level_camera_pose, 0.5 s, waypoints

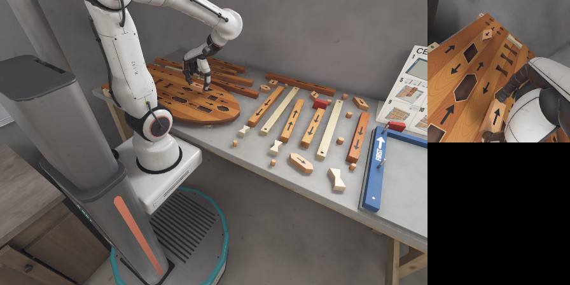R -76 455 862, 0 100 3, -83 -2 55, 41, tips 21 24 177, 21 107 178, 9 65 89, -14 60 80, -31 59 73. Base. Camera 1409, -1 69 73, 100 1 0
R481614466500600503417498555041t500500500i500500500m500500500r500500500l500500500 B500500500

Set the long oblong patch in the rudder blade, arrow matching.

R490616439501600501416500555026t501515498i502485498l501500501
